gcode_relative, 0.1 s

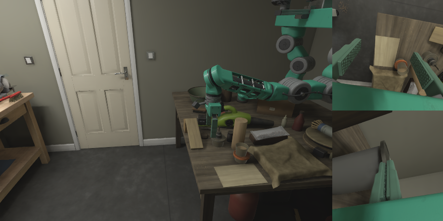R 92 -711 172, -26 -97 0, 0 0 100, 1. L 593 325 316, 0 0 -100, 0 -100 0, 104. Base. Camera 770 1097 771, 3 -91 -42, -100 -2 -3

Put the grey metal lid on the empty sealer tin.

T1 G91 G1 X0.0 Y0.0 Z0.0 A0.0 B0.0 C0.0 S16.4
